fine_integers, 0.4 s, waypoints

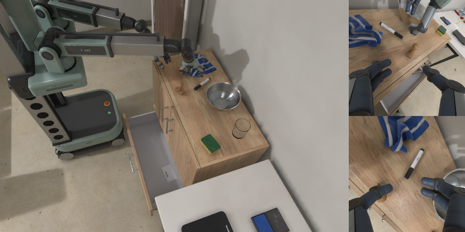R 729 -406 815, 31 5 -95, 82 -51 24, 54, tips 0 -37 134, 12 35 135, -12 35 135. L 599 -281 823, 39 -63 -67, -63 -71 31, 66, tips 0 42 145, 12 -41 147, -12 -41 147. Camera 256 -1270 1849, 22 51 -83, 94 -33 5
72912,-40594,81523,26016,14872,4427,5443,0,-3666,13403,1151,3487,13491,-1152,3486,13491,59872,-28137,82317,23582,-7135,8140,6583,0,4238,14536,1151,-4055,14661,-1152,-4055,14661

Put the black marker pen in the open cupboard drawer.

76767,-40976,76491,28705,7361,5241,5438,0,-3699,13464,1152,3517,13498,-1151,3517,13498,62625,-35767,80755,21104,-8383,9596,6608,0,4247,14531,1151,-4120,14638,-1151,-4120,14638
